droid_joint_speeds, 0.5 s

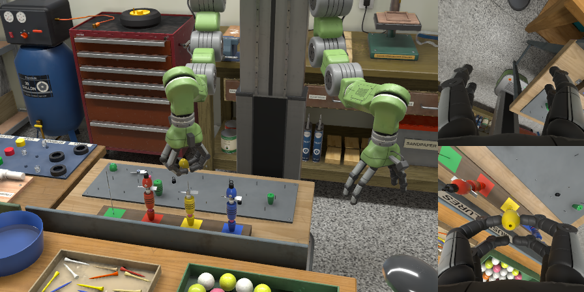R joints -7 23 37 55 113 156 -12, 600 -132 195, -1 -1 -100, -67 74 0, 23, tips 18 -19 131, 18 20 130, -18 10 126, -18 -10 126. L joints 20 5 63 40 127 138 -130, 538 366 161, 0 1 -100, 53 -85 -1, 126, tips 18 74 147, 18 -74 147, -18 -74 147, -18 74 147. Torso joints 825. Base. Camera 1589 222 871, -84 -22 -50, -24 97 -2

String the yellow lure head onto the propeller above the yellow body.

[-0.06, 0.26, -0.32, -0.06, 0.24, -0.29, 0.12, 0.94, 0.000, 0.000, 0.000, 0.000, 0.000, 0.000, 0.000, 0.000, 0.000, 0.000, 0.000, 0.000, 0.00, 0.00, 0.00, 0.00, 0.00, 0.00, 0.00, 0.00, 0.000, 0.000, 0.000, 0.000, 0.000, 0.000, 0.000, 0.000, 0.000, 0.000, 0.000, 0.000, 0.000, 0.000, 0.000, 0.000]
